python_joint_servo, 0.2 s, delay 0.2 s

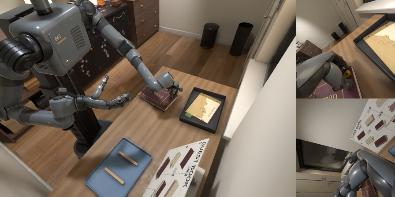R joints -33 23 8 134 -89 33 -127, 430 -171 363, 41 89 21, 87 -32 -38, 96, tips 17 -13 122, 29 106 123, 6 107 125, -18 107 121. L joints 41 13 -48 63 10 -102 123, 614 148 48, -1 -4 -100, -17 -98 4, 32, tips 17 -23 124, 26 -71 125, 6 -71 124, -13 -40 66. Torso joints 743. Camera 716 -585 812, -24 64 -73, 95 30 -5
right.servo_j([-0.576, 0.393, 0.131, 2.338, -1.555, 0.577, -2.224])
right.gripper.move(0.096)
right.move_thumb(0.017, -0.013, 0.122)
right.move_index(0.029, 0.106, 0.123)
right.move_middle(0.006, 0.107, 0.125)
right.move_ring(-0.018, 0.107, 0.121)
left.servo_j([0.712, 0.226, -0.839, 1.102, 0.181, -1.783, 2.143])
left.gripper.move(0.032)
left.move_thumb(0.017, -0.023, 0.124)
left.move_index(0.026, -0.071, 0.125)
left.move_middle(0.006, -0.071, 0.124)
left.move_ring(-0.013, -0.040, 0.066)
torso.move(0.743)

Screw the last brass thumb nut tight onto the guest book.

right.servo_j([-0.576, 0.393, 0.131, 2.340, -1.556, 0.576, -2.223])
left.servo_j([0.715, 0.222, -0.839, 1.095, 0.182, -1.784, 2.141])
left.gripper.move(0.026)
left.move_thumb(0.017, -0.029, 0.124)
left.move_index(0.025, -0.066, 0.125)
left.move_middle(0.006, -0.066, 0.124)
